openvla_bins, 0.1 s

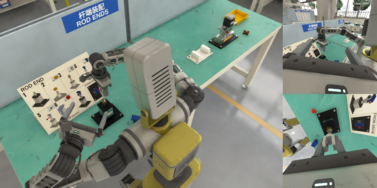R -193 -12 1173, 3 65 76, -61 -59 53, 32. L -185 60 798, 20 -70 68, 96 28 0, 110. Base. Camera 1100, -2 -65 -76

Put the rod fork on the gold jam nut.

127 131 130 128 126 126 60 128 128 128 128 128 128 255 128 128 128
